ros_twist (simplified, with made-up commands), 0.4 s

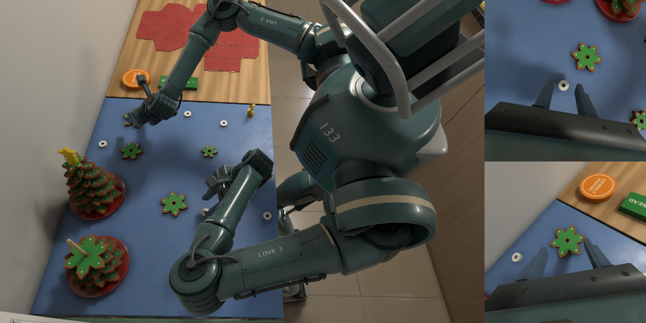R 599 -249 62, 54 -47 -70, -66 -75 0, 69. L 355 59 52, 56 13 -82, 24 -97 1, 39. Base. Camera 308 422 829, -5 -55 -84, -100 -1 6

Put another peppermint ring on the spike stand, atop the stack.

right_twist: {linear: {x: 0.000, y: 0.000, z: 0.000}, angular: {x: 0.00, y: 0.00, z: 0.00}}
right_gripper: {position: 0.069}
left_twist: {linear: {x: 0.020, y: 0.005, z: -0.072}, angular: {x: 0.00, y: 0.00, z: 0.00}}
left_gripper: {position: 0.039}
cmd_vel: {linear: {x: 0.000, y: 0.000}, angular: {z: 0.000}}
